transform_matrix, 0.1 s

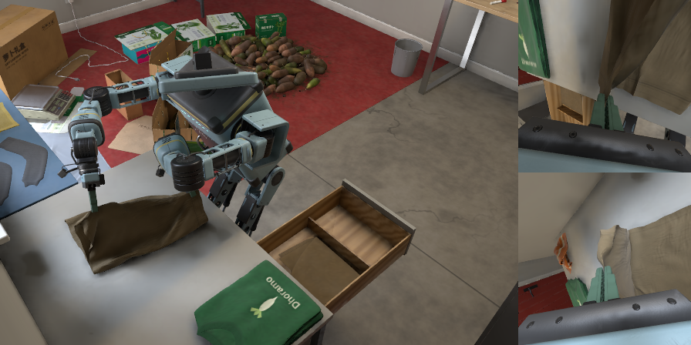R 620 45 389, 31 57 -76, -12 -77 -62, 2. L 279 122 302, -4 50 -87, -16 -86 -49, 3. Base. Camera 925 1214 1558, -49 -55 -68, -75 66 2
right matrix: 0.944 -0.120 0.307 0.620 -0.283 -0.773 0.568 0.045 0.169 -0.623 -0.763 0.389; gripper: 0.002
left matrix: 0.987 -0.157 -0.038 0.279 -0.117 -0.860 0.497 0.122 -0.110 -0.486 -0.867 0.302; gripper: 0.003
base: 0.000 0.000 0.000

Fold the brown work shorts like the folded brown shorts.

right matrix: 0.948 -0.121 0.293 0.618 -0.278 -0.765 0.581 0.021 0.154 -0.633 -0.759 0.374; gripper: 0.000
left matrix: 0.987 -0.159 -0.025 0.276 -0.125 -0.852 0.508 0.106 -0.103 -0.498 -0.861 0.294; gripper: 0.000
